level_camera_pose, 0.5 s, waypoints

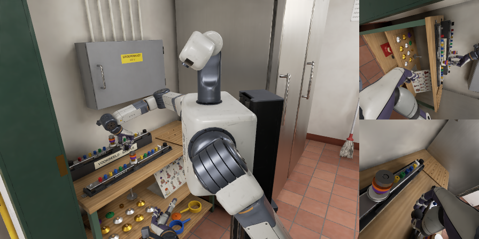R -336 564 1120, 0 100 0, 52 0 86, 18, tips 15 29 124, 24 61 125, 6 64 125, -11 42 56, -22 42 51. L -84 609 682, 23 -26 94, 67 -66 -34, 96, tips 15 12 123, 21 -106 124, 4 -106 125, -13 -107 122, -28 -104 102. Base. Camera 662, -2 34 94, 100 4 0
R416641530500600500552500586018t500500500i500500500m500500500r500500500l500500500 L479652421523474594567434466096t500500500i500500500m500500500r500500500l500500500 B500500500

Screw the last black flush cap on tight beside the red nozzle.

R405640506500600500591500541005t502514496i498491497m500493497
